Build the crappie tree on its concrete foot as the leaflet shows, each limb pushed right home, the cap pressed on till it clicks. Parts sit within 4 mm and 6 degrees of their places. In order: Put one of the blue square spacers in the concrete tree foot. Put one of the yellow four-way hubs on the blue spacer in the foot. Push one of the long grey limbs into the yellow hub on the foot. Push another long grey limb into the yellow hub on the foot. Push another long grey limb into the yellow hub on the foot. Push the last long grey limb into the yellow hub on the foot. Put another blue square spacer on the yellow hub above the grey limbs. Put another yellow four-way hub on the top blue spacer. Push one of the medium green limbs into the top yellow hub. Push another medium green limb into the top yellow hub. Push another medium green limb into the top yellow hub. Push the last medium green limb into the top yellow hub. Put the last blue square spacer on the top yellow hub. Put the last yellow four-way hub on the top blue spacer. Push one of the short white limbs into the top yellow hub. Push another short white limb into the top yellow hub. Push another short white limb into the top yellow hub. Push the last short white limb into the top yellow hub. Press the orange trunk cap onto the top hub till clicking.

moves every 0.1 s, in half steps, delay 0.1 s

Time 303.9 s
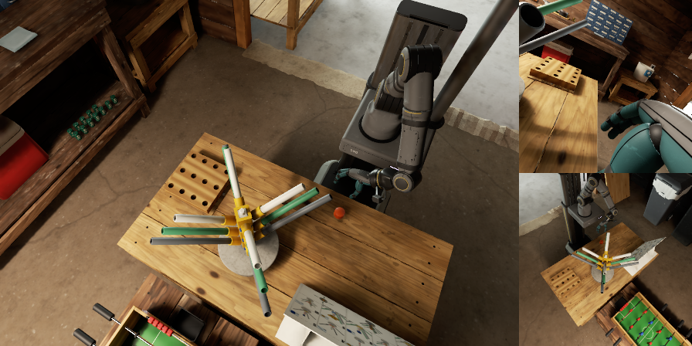C560 R564751377466593489438487578058t512504604i518574605m503574606e593648409

R525616505495504482500
R522608502494504485500
R517592502495504487500
R513570502495502491500
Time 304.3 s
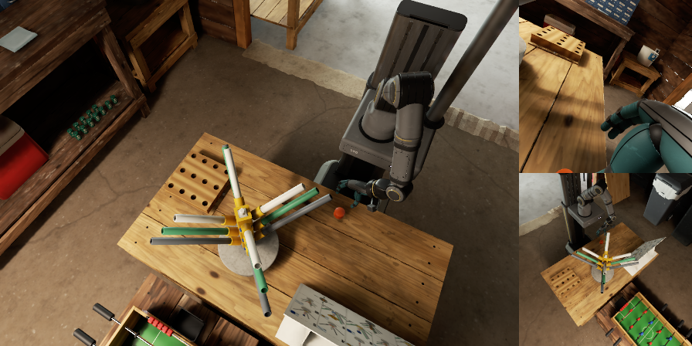C560 R569772378475596487440496580058t512504604i518574605m503574606e589658396

R505540502
R501518502498500496500
hold
hold
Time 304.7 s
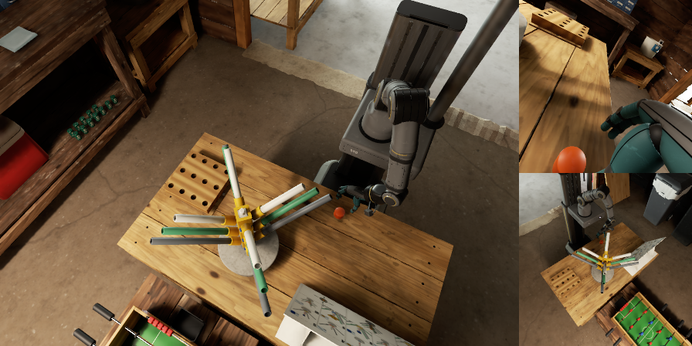C560 R571782378479597485441499580058t512504604i518574605m503574606e588664391

R500498500
R499502498
R495520496
R492540493
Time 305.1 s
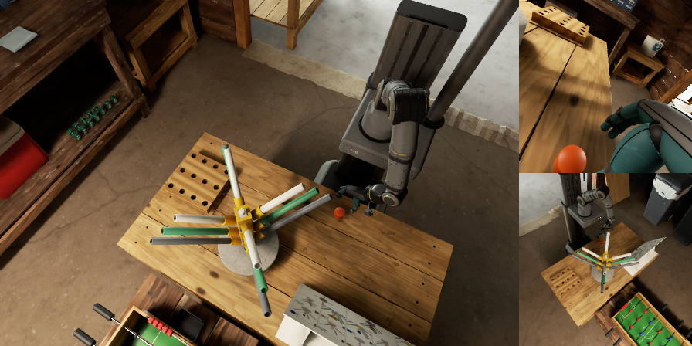C560 R571782378480597485441500580058t512504604i518574605m503574606e588664391

R488552491
R488554491
R486550491
R489546492498500501500
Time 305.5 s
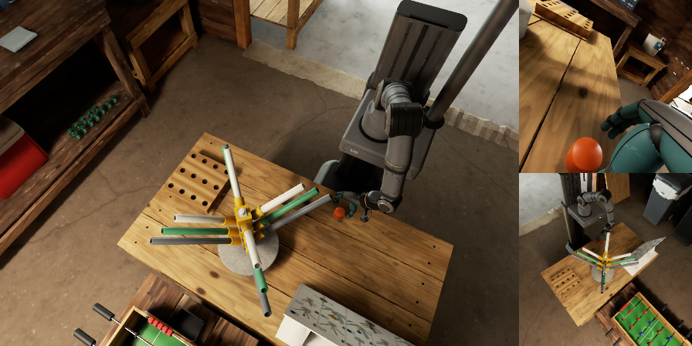C560 R569790376479597485441500581058t512504604i518574605m503574606e587671386

R491530496
hold
hold
hold
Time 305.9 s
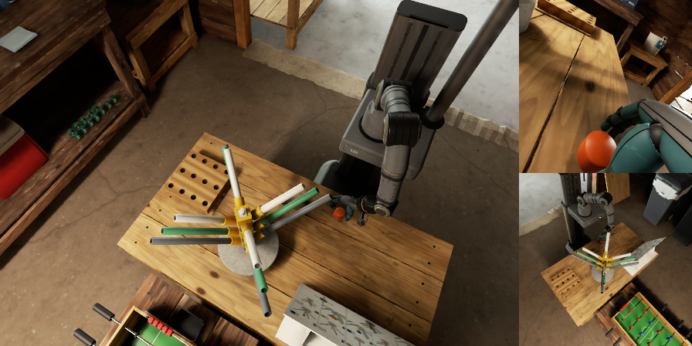C560 R567796376479597484441500581058t512504604i518574605m503574606e586677383

Rt501508500i500494500m500494500
Rt503519500i500487500m500488500
hold
Ri500489500m500489500
Rt501508500i500490500m500490500
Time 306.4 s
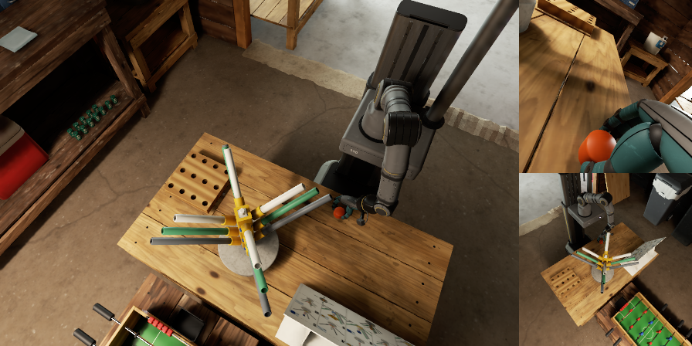C560 R568796375479597484441500581034t515518605i518564606m503564606e586677383

Rt501512499i500490500m501489499
Rt501518497i500489499m501488498
Rt501521496i499489498
Rt500523495
Rt499524495
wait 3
